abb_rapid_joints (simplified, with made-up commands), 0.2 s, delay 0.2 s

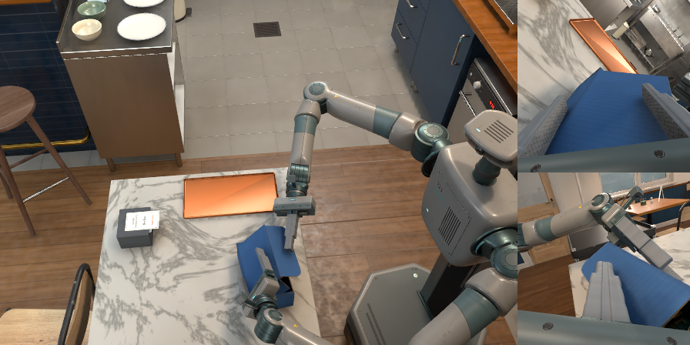R joints 87 55 -101 121 -101 -1 22, 604 -45 176, 38 91 -17, 84 -42 -34, 0. L joints 68 25 -63 72 -58 58 -8, 727 -37 120, 0 -93 -37, -58 -31 76, 108. Torso joints 623. Base. Camera 870 715 1439, -15 -64 -75, -97 23 -1
T_ROB_R: MoveAbsJ [86.9,54.7,-100.8,120.9,-100.6,-1.0,21.8], v10, fine, tool0;
T_ROB_R: g_MoveTo 0.0;
T_ROB_L: MoveAbsJ [68.4,25.1,-62.6,72.0,-57.9,58.2,-7.6], v10, fine, tool0;
T_ROB_L: g_MoveTo 108.3;
Set_torso [622.9];
Set_base [0.0,0.0,0.0];

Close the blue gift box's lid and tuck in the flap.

T_ROB_R: MoveAbsJ [93.4,50.5,-114.0,115.1,-106.4,-10.4,28.2], v300, fine, tool0;
T_ROB_L: MoveAbsJ [68.0,25.2,-62.3,72.4,-58.3,58.3,-9.8], v20, fine, tool0;
Set_base [0.1,0.1,0.0];
